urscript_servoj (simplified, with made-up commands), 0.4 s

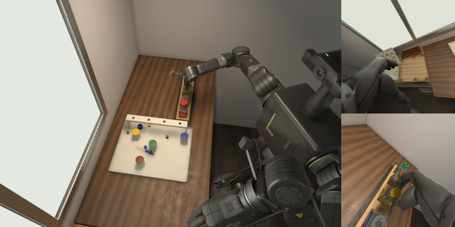R joints 138 110 -145 111 40 -105 118, 231 -614 129, 1 0 -100, -39 -92 0, 28, tips 14 24 124, 24 67 126, 6 68 125, -10 43 56, -22 42 51. L joints 110 39 -55 87 74 -112 40, 479 233 561, 0 1 -100, -100 0 0, 96, tips 15 12 123, 21 -106 124, 4 -106 125, -13 -107 122, -28 -104 102. Torso joints 354. Base. Camera 618 339 1154, -17 -59 -79, -96 28 0
right: servoj([2.4085, 1.9253, -2.5328, 1.9305, 0.7009, -1.8332, 2.0581])
right: rq_move(180)
right: set_thumb([0.014, 0.024, 0.124])
right: set_index([0.024, 0.067, 0.126])
right: set_middle([0.006, 0.068, 0.125])
right: set_ring([-0.010, 0.043, 0.056])
right: set_little([-0.022, 0.042, 0.051])
left: servoj([1.9119, 0.6850, -0.9557, 1.5199, 1.2881, -1.9614, 0.7015])
left: rq_move(0)
left: set_thumb([0.015, 0.012, 0.123])
left: set_index([0.021, -0.106, 0.124])
left: set_middle([0.004, -0.106, 0.125])
left: set_ring([-0.013, -0.107, 0.122])
left: set_little([-0.028, -0.104, 0.102])
set_torso([0.354])
set_base([0.000, 0.000, 0.0000])

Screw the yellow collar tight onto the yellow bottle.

right: servoj([2.1550, 2.0433, -2.2992, 2.0428, 0.6117, -1.5338, 1.6287])
right: rq_move(141)
right: set_thumb([0.015, 0.017, 0.124])
right: set_index([0.024, 0.076, 0.126])
right: set_middle([0.006, 0.076, 0.125])
right: set_ring([-0.010, 0.041, 0.060])
right: set_little([-0.021, 0.040, 0.054])
left: servoj([1.9124, 0.6847, -0.9557, 1.5187, 1.2884, -1.9621, 0.7012])
